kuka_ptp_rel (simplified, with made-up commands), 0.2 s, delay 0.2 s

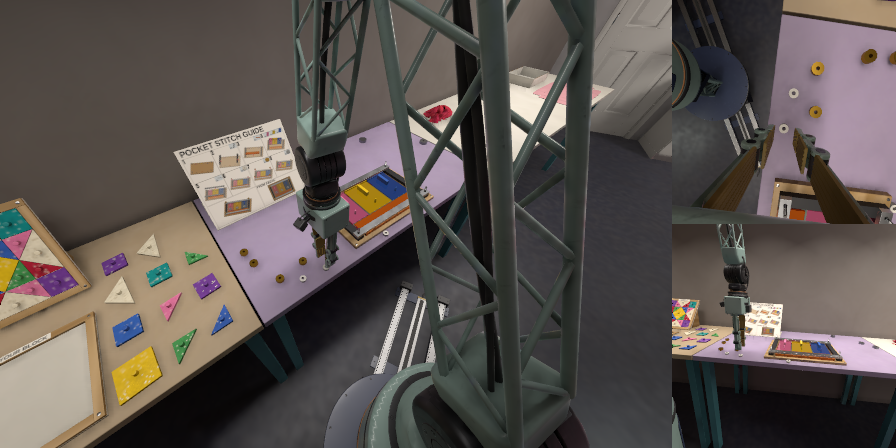R joints -15 27 140 0 12 -100, 496 123 74, 0 0 -100, 91 42 0, 38. Torso joints 37. Base. Head -13 48. Camera 57 192 705, 66 -15 -74, -23 -97 0

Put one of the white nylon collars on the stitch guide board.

PTP_REL {A1 -0.10, A2 1.89, A3 0.54, A4 0.26, A5 -2.50, A6 -0.17}
